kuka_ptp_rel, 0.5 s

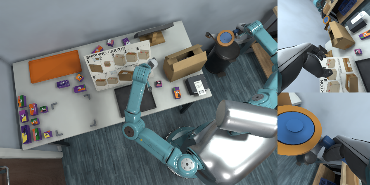R joints 41 78 -30 80 58 -70 24, 464 -633 951, -21 -10 -97, 87 -47 -14, 0, tips 15 63 103, 21 39 73, 5 36 68. L joints 86 21 -43 86 73 -88 -35, 579 80 1157, 37 6 -93, -16 99 0, 48, tips 16 -15 124, 21 -78 126, 4 -78 125. Torso joints 306. Base. Camera 218 387 2226, 24 -17 -96, -59 -81 -1

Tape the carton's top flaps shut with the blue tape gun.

R: PTP_REL {A1 -0.81, A2 -5.18, A3 4.00, A4 -3.48, A5 -4.54, A6 -3.05, A7 -3.17}
L: PTP_REL {A1 -2.60, A2 -1.93, A3 1.95, A4 -3.39, A5 -1.78, A6 -0.39, A7 -2.83}
L: GRIP(48.3)
SET_torso({t1 33.8})
